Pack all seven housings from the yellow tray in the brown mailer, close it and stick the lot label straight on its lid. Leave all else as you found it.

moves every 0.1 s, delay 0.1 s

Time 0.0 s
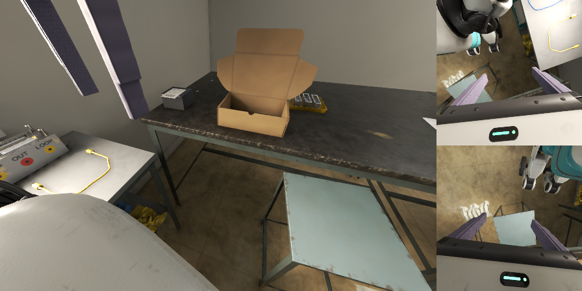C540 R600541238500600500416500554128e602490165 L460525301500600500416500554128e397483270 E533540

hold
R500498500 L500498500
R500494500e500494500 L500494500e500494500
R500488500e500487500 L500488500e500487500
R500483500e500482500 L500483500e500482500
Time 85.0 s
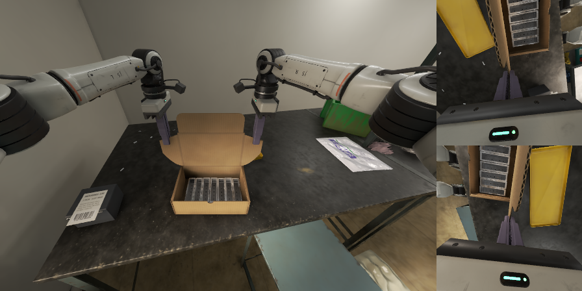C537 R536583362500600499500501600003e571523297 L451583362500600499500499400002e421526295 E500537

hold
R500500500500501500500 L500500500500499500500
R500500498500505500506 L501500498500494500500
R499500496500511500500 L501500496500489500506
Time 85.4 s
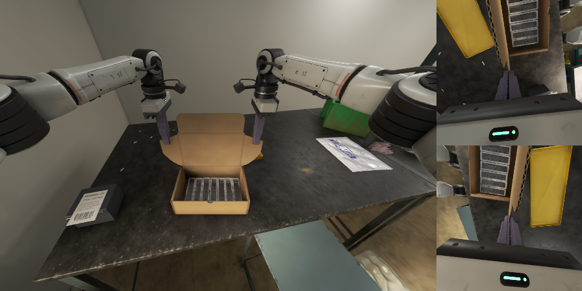C537 R536583362500600499501501600002e572523297 L451583362500600499502499400002e420525295 E500537

R499500494500515500500 L501500494500485500500
R498500493500517500500e506492497 L502500493500482500500
R498500493500519500500e505493498 L502500493500481500500
R497500493500519500500 L503500493500482500500
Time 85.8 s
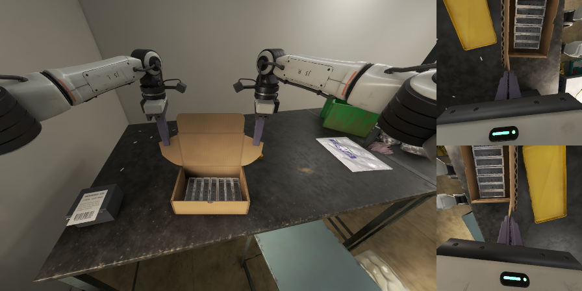C537 R535583360500600499524501597002e575520296 L452583359500600499525499403002e417525294 E500537

R497500493500519500500 L503500493500482500500
R496500494500519500500 L504500493500481500500
R496500494500519500500 L504500494500481500500
R495500494499519500500 L505500494500481500500
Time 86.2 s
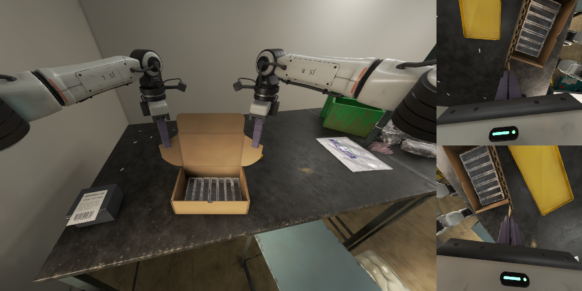C537 R534583356500600499553500585002e577519295 L453583356500600499554499416002e415524293 E500537

R495500494499518500500 L505500494500481500500
R494500494500518500500 L506500495500482500500
R494500495500519500500 L506500495500482500500
R493500495499519500500 L507500495500481500500e501496500
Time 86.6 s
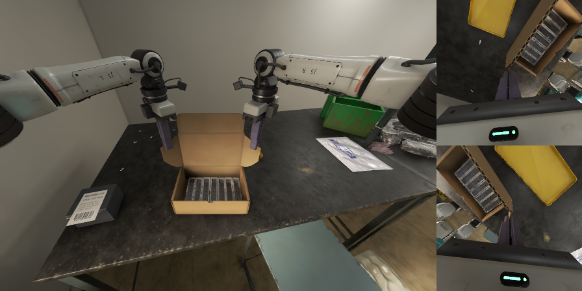C537 R532583354500600499572500569002e577518295 L455583354500600499573500431002e414524292 E500537

R493500496499518500500 L507500496500481500500e501495499
R493500495500518500500 L507500496500482500500e502496500
R493500496500518500500 L507500497500482500500
R492500497499519500500 L508500497500482500500
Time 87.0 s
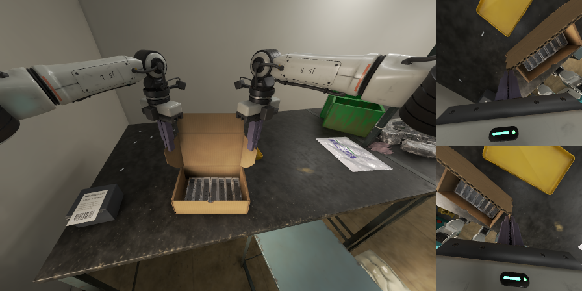C537 R529583352500600499589500546002e577516294 L458583352500600499589500455002e414522292 E500537

R492500497499519500500 L508500497500482500500
R492500497500518500500 L508500498500482500500
R492500498500518500500 L508500499500482500500
R492500498500518500500 L508500498501482500500
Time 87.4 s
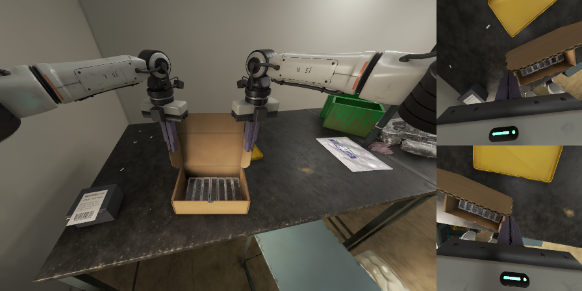C537 R526583351500600499598500519002e575516294 L461583351500600499598500481002e416521292 E500537

R492501496503517500500 L508502496503483500500
R493503493506515500500 L507503493507484499500
R495506489511511501500e520484488 L505506489512489499500
R497509485515506501500 L503509485516494499500
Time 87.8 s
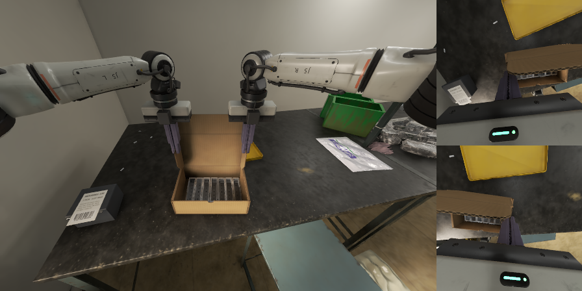C537 R523584348500600510600500493002e579511292 L464584348500600509600500507002e410520289 E500537

R499511482517502500500 L501511483518498499500
R500512483518500500500 L500512483518500500500
R500513484518500500500 L500514484518500500500
R500514485517500500500 L500515484517500500500
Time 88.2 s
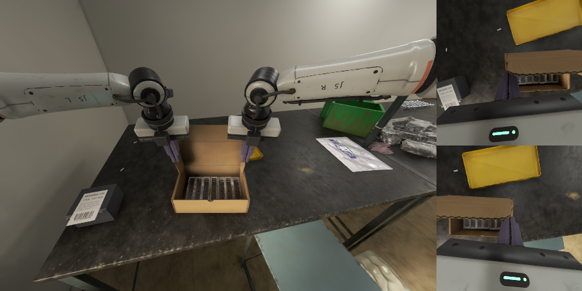C537 R523589341500593538600503492002e588504285 L464589341500593537600497509002e397519282 E500537

R500515486516500500500 L500516485516500500500e487503492
R500516487516500500500 L500517487517501500500e493505496
R501517488517499498500 L499518488517502501500
R502516489516497497500 L499517489516503502500
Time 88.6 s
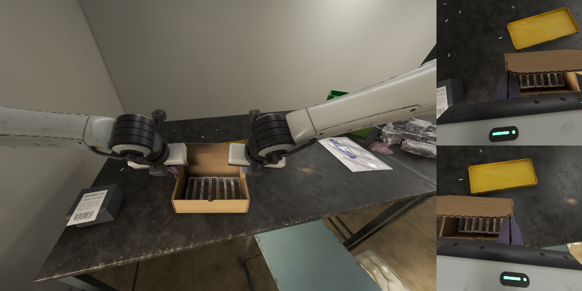C537 R523596336500581558600504494002e586503285 L464595336499581559600496507002e393522280 E500537

R502513492512496497500 L498514492512504503500
R501509495509496497500 L498511495508504504500
R500505498 L499506497504503503500
R500501500501499499500
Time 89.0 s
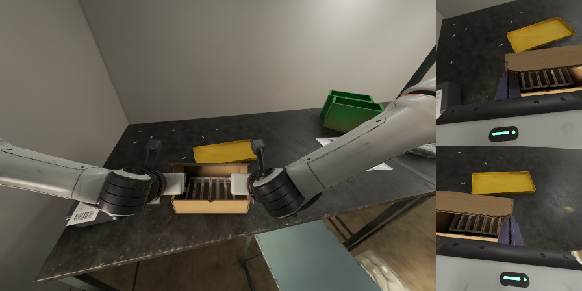C537 R524601332500569572600501500002e582507288 L463600332499569572600500501002e393527281 E500537

hold
hold
R499500500499500500514 L501501500499500500490
hold
